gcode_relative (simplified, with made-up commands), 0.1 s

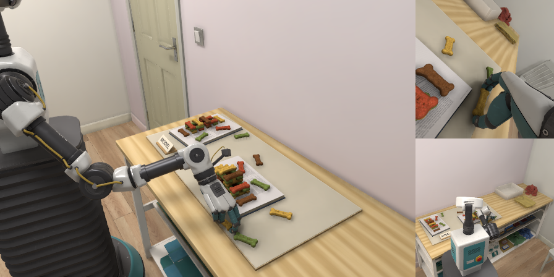R 529 -501 23, 0 -1 -100, 28 -96 1, 65, tips 15 5 124, 24 84 125, 6 87 125, -10 40 58, -21 40 53. Base. Camera 245 -1152 734, 30 81 -51, 93 -37 -5

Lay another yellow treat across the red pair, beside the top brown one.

G91 G1 X0.0 Y0.0 Z2.5 A0.2 B0.1 C0.0 S50.1
M100 (little) -0.3 0.8 -1.0
